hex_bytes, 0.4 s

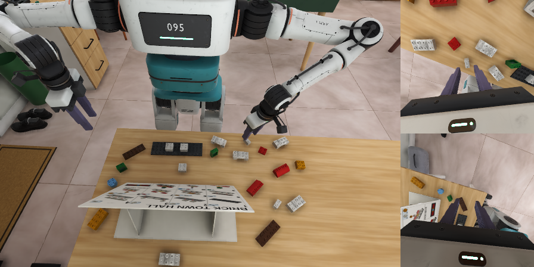R -379 524 408, 0 100 0, -10 0 100, 48. L 217 675 453, -8 99 13, -85 0 -52, 41. Base. Camera 741, 1 83 56, 100 -1 0

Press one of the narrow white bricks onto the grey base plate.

8008008008008008009FA84D8059BA800800800BF1800800800
